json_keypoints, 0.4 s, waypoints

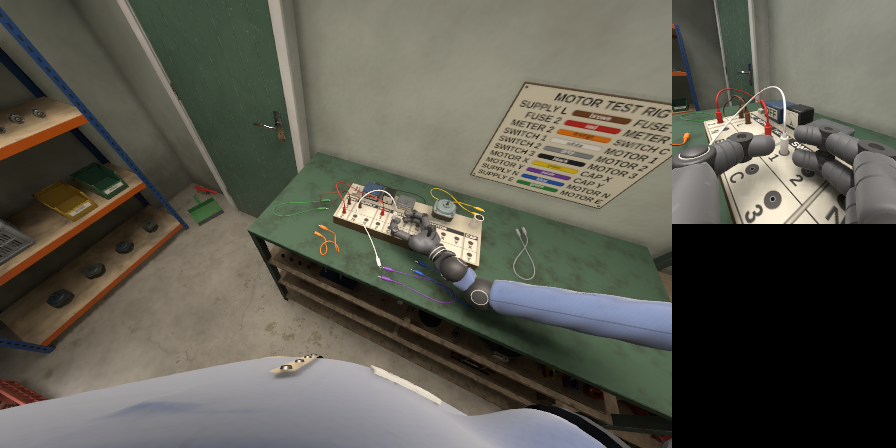R 719 -126 91, 79 60 -11, 60 -80 -5, 20, tips 0 -22 158, 15 20 160, -15 21 160. Base. Camera 130 7 754, 60 12 -79, 19 -98 -1
{"arm": {"points": [624.0, -198.8, 104.1, 706.8, -110.4, 92.4, 730.8, -142.2, 90.2], "thumb": [0.0, -21.8, 158.3], "index": [15.2, 20.4, 159.9], "middle": [-15.2, 20.8, 160.2]}, "base": [0.0, 0.0, 0.000]}

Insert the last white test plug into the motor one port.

{"arm": {"points": [611.0, -240.8, 155.8, 659.6, -131.8, 132.3, 692.7, -154.3, 130.6], "thumb": [0.0, -21.7, 158.3], "index": [15.2, 20.9, 159.6], "middle": [-15.2, 20.9, 160.3]}, "base": [0.1, 0.1, 0.001]}
